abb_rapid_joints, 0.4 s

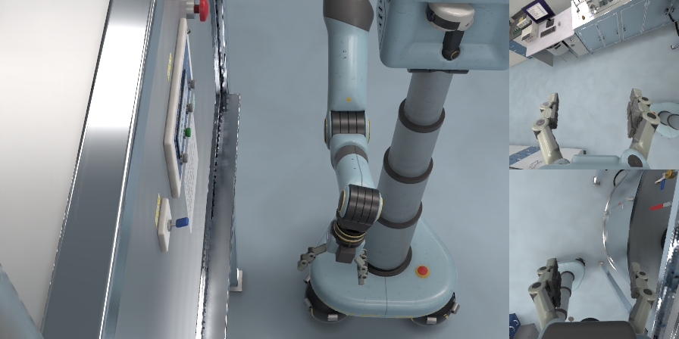R joints 38 -2 84 -12 -115 -3, 566 -269 1171, 11 -17 -98, -4 -99 16, 104. L joints 56 120 115 -69 96 -1, 254 496 1680, 65 21 -73, -14 -91 -39, 104. Torso joints 703. Camera 1311 -397 2590, -58 -2 -82, -3 100 0
T_ROB_R: MoveAbsJ [38.2,-1.5,83.6,-12.1,-115.2,-3.1], vmax, fine, tool0;
T_ROB_R: g_MoveTo 104.0;
T_ROB_L: MoveAbsJ [56.4,119.9,114.9,-68.6,96.1,-0.9], vmax, fine, tool0;
T_ROB_L: g_MoveTo 104.0;
Set_torso [703.5];

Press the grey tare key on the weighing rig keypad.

T_ROB_R: MoveAbsJ [48.8,-2.9,78.9,-25.6,-113.9,-6.6], vmax, fine, tool0;
T_ROB_L: MoveAbsJ [56.4,119.8,114.9,-68.6,96.2,-0.8], vmax, fine, tool0;
